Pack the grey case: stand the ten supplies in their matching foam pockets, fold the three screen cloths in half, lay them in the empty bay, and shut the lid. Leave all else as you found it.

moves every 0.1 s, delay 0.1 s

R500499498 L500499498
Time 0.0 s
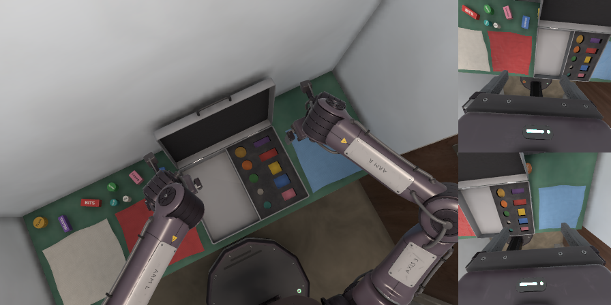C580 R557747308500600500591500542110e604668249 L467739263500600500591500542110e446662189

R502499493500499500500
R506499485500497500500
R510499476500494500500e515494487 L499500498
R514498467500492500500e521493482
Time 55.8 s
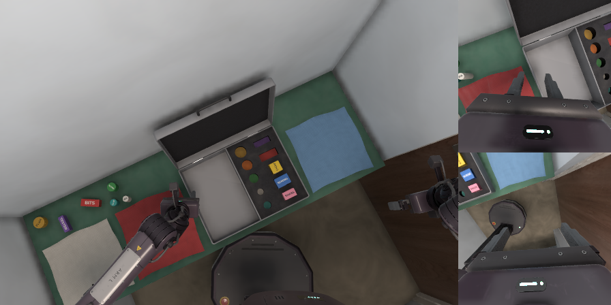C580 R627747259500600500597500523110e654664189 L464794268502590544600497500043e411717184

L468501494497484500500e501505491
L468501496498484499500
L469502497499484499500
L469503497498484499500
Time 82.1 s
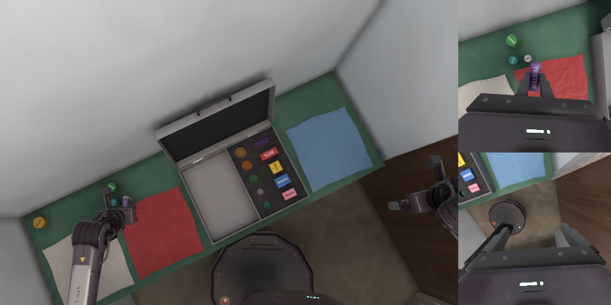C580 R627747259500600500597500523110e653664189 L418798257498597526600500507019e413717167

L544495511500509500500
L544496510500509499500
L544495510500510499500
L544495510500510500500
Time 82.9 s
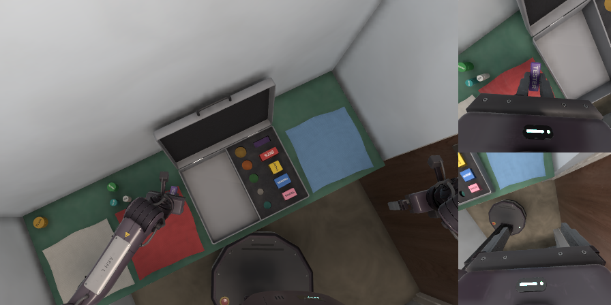C580 R627747259500600500597500523110e653664189 L457795267505597525598500478019e412715191

L540498521500513499500
Re499500501 L538499524501513500500e514494545
L537500525501513500500
L537500525500513500500
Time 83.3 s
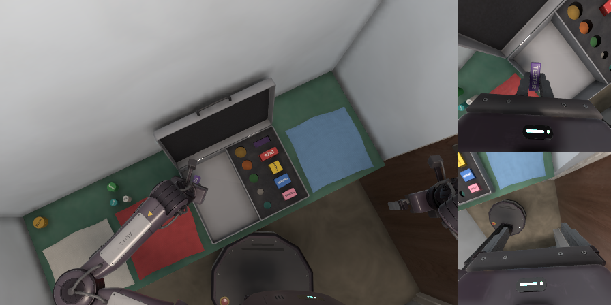C580 R627747259500600500597500523110e653664189 L475795277510597523592500460019e416714210

L537500524500514500500
L537500524500514499500
L536500525501513499500
L536500525501513500500
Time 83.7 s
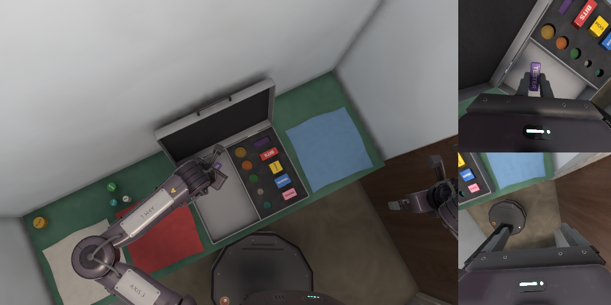C580 R627747259500600500597500523110e653664189 L491795288515597520581500442019e426712227

L537500524500513500500e531495533
L537500524500513500500
L536499525501513500500
L536499524501514500500
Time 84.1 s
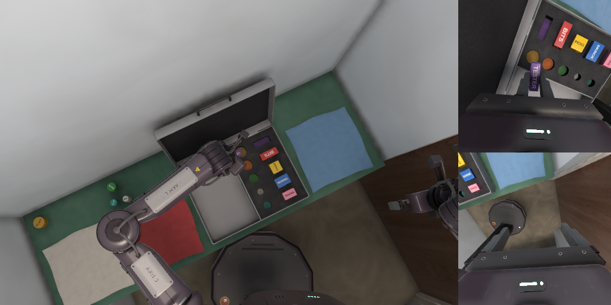C580 R627747259500600500597500523110e653664188 L508795300519597517568500427019e439711242

L536500524501514500500
L535503523500514499500
L532506521500513499500
L523514516501509500500
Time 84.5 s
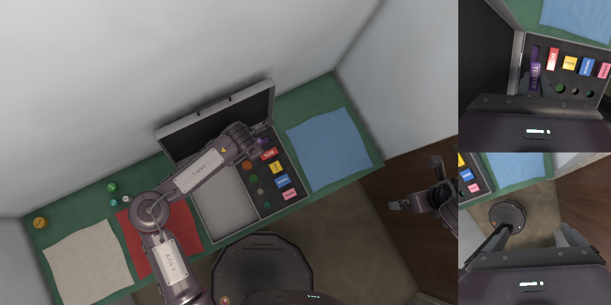C580 R627747259500600500597500523110e653664188 L524796311523597513550499414019e456712252

L513522509
L504522503
L499518500
L498512499
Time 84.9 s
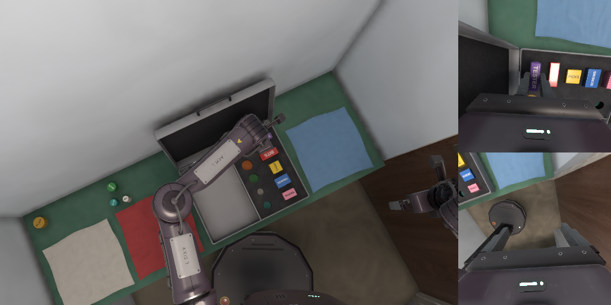C580 R627747259500600500597500523110e654664188 L532805316523597511543500410019e466716256

L499506498
L499503499
L499503499e504499501
hold
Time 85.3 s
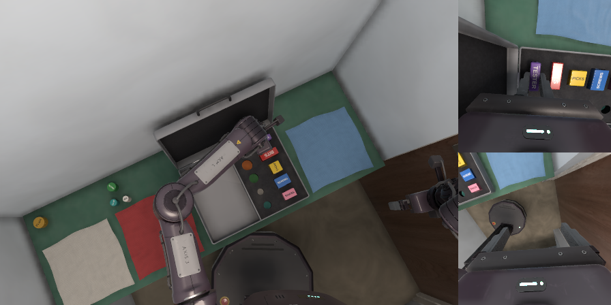C580 R627747259500600500597500523110e654664188 L532809316523597511543500410019e467718256

L499501499
hold
L499500498
hold
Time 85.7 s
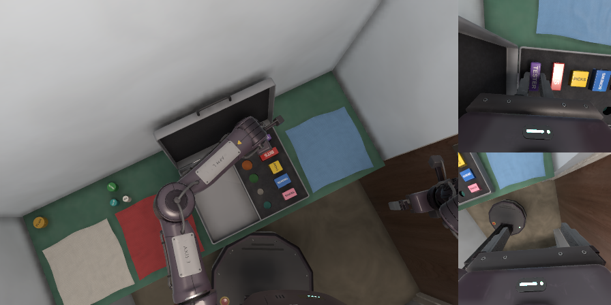C580 R627747259500600500597500523110e654664188 L532810316523597511543500410019e467718256

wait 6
L498500499
L497500499
hold
hold
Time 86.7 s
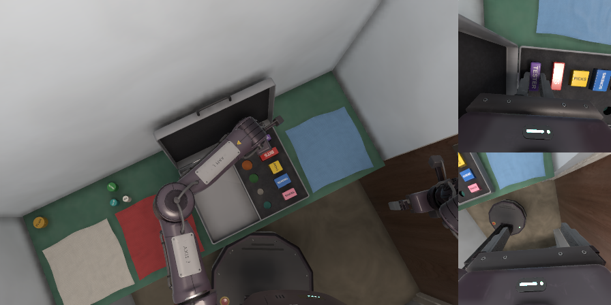C580 R627747259500600500597500523110e654664188 L531810316523597511543500410019e467718256

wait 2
L500500499
L500501499
L499502499
L499501499
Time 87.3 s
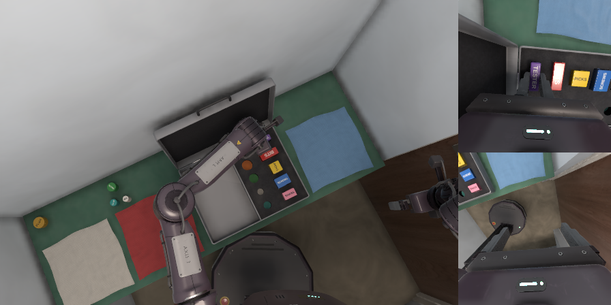C580 R627747259500600500597500523110e654664188 L531810316523597511543500410019e467718256

L499501499
hold
L499500499
L499500499
L499501498
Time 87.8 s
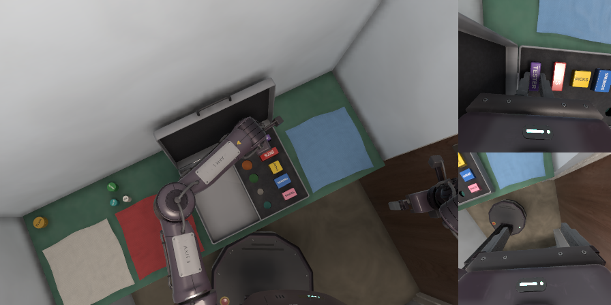C580 R627747259500600500597500523110e654664188 L531811316523597511543500410019e467719256

L499502498
L499502499
L499502499
L499503499
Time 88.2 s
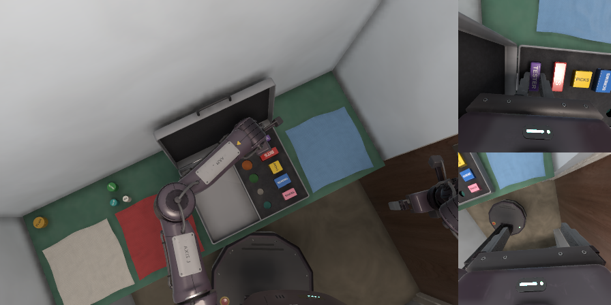C580 R627747259500600500597500523110e654664188 L531812316523597511543500410019e467719256

L499503499
L499502499
L499502499
L499502498
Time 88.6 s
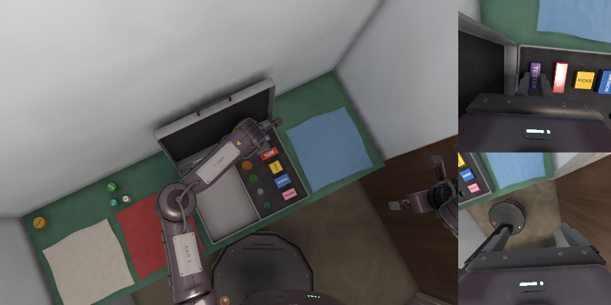C580 R627747259500600500597500523110e654664188 L531814316524597511543500410019e468720256

L499501498
hold
hold
L499499499500500500507
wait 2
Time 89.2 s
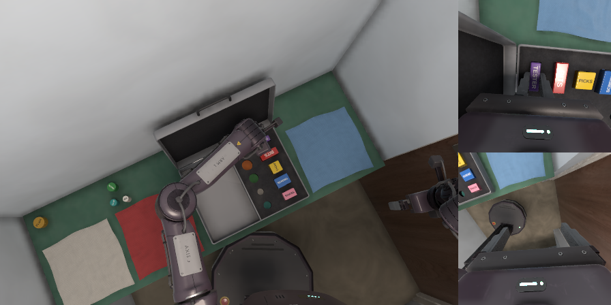C580 R627747259500600500597500523110e654664188 L531814316523597511543500410019e468720256

hold
hold
hold
L499489497
L498478496
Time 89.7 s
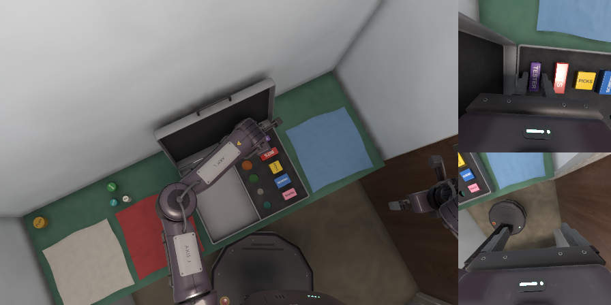C580 R627747259500600500597500523110e654664188 L531814316523597511543500410026e468720256

L494469492
L488466487500498500503
L480473484500492499500
L473485480500487499506e468492486
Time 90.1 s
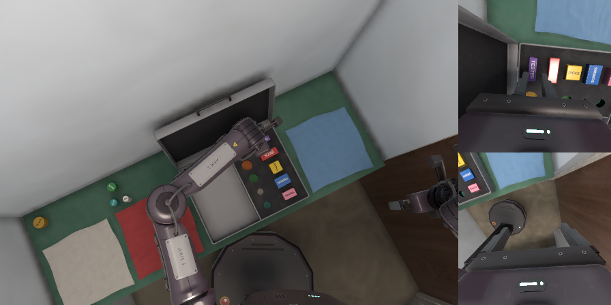C580 R627747259500600500597500523110e654664188 L529802313523597512545501410026e461715254

L468492477500485500500
L465495476500484500503
L464496475501484499500
L464496474501484499503
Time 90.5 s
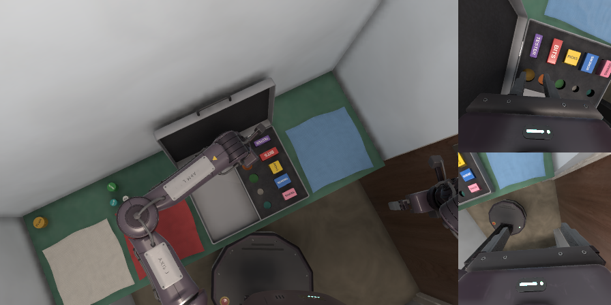C580 R627747259500600500597500523110e654664189 L515798304521596517563501423035e445713246

L464496474500484500500
L464496474500484500503
L464496474500484499500
L464496474500484500504
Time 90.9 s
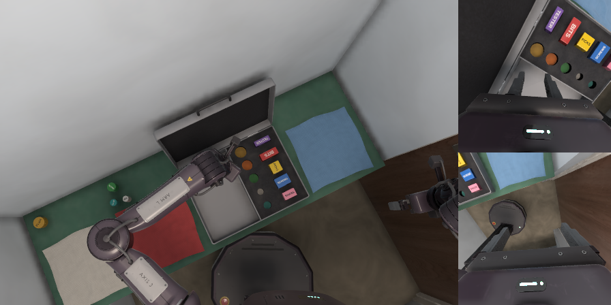C580 R627747259500600500597500523110e654664189 L499796293516596523580501441041e430713233

L464496474501484500500
L465496474501484500503
L464496474500484500500
L464495475500484499503
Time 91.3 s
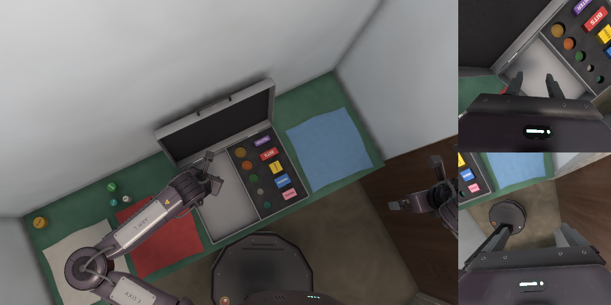C580 R627747259500600500597500523110e654664189 L483794282510595528593501463048e419714217

L464496474500484499500
L464496474501484500503
L463496476501484500500
L462498479500484500500
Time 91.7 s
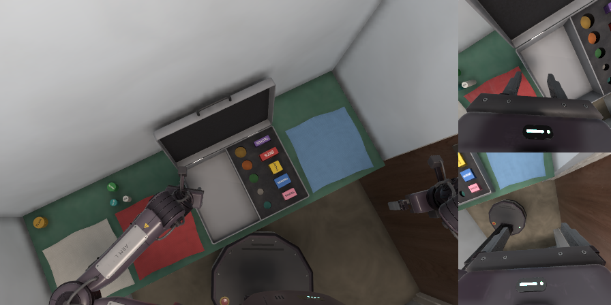C580 R627747259500600500597500523110e654664189 L467793271504595530599500487054e413715198

L460500484500486500500e498504463
L458501487500488500500e500505466
L457502490500488501500e501505471
L457503491500488501500
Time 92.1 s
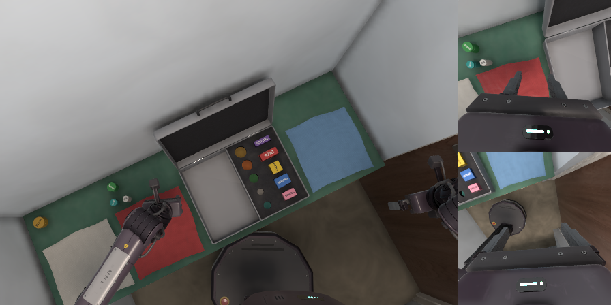C580 R627747259500600500597500523110e653664189 L449792263498595531600499509054e411716180

L457503492500488501500
L456503492501488500500
L457503492501488500500
L457503491500488501500e503504488
